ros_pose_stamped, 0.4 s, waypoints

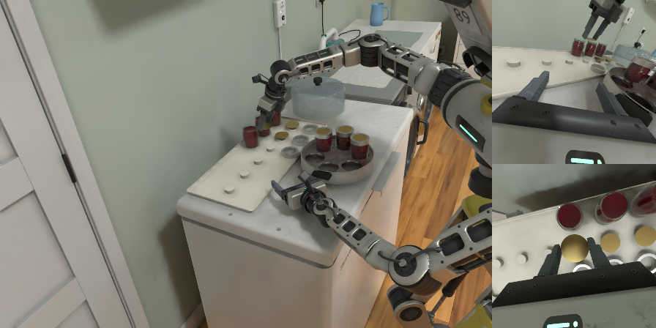R 529 -526 961, 32 -20 -93, -54 -84 0, 50. L 477 -261 897, 37 -93 -9, -93 -37 0, 90. Base. Camera 566 759 1619, 3 -84 -54, -99 3 -10
right_pose: {position: {x: 0.5292, y: -0.5257, z: 0.9607}, orientation: {x: 0.943, y: -0.275, z: 0.182, w: 0.053}}
right_gripper: {position: 0.0501}
left_pose: {position: {x: 0.4769, y: -0.2609, z: 0.8975}, orientation: {x: 0.611, y: -0.414, z: 0.559, w: 0.379}}
left_gripper: {position: 0.0902}
base: {forward: 0.0000, left: 0.0000, turn_left: 0.000}

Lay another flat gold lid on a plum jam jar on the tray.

right_pose: {position: {x: 0.5691, y: -0.5520, z: 0.9557}, orientation: {x: 0.942, y: -0.275, z: 0.182, w: 0.052}}
right_gripper: {position: 0.0409}
left_pose: {position: {x: 0.4773, y: -0.2612, z: 0.8980}, orientation: {x: 0.610, y: -0.414, z: 0.559, w: 0.380}}
